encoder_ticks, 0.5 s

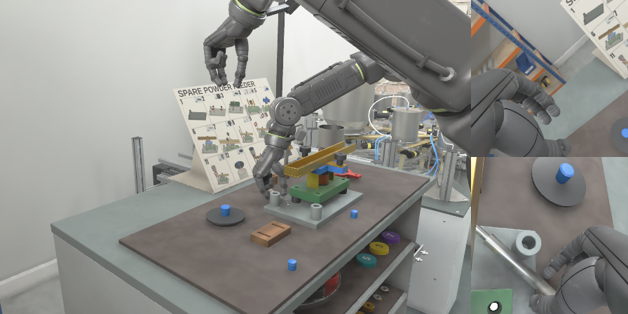R joints 101 16 -126 76 118 -47 -6, 548 -44 34, -29 -25 -92, 52 77 -37, 12, tips 13 22 104, 13 56 105, 6 37 62, -8 34 55, -18 33 50. L joints 135 39 -114 105 91 -70 64, 534 139 321, 0 0 -100, -100 0 0, 25, tips 13 -21 105, 20 -58 105, 5 -58 105, -8 -34 56, -18 -33 50. Torso joints 717. Base. Camera 29 688 397, 64 -71 -29, -75 -67 0
3200,2227,619,2908,3395,1509,1976,12,13,22,104,13,56,105,6,37,62,-8,34,55,-18,33,50,3585,2497,752,3243,3087,1247,2777,25,13,-21,105,20,-58,105,5,-58,105,-8,-34,56,-18,-33,50,717,0,0,2048

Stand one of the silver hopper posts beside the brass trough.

3198,2227,619,2908,3394,1510,1976,3,13,28,105,13,51,105,6,37,62,-8,34,55,-18,33,50,3585,2497,752,3243,3087,1247,2777,25,13,-20,104,20,-58,105,5,-58,105,-8,-34,56,-18,-33,51,717,0,0,2048
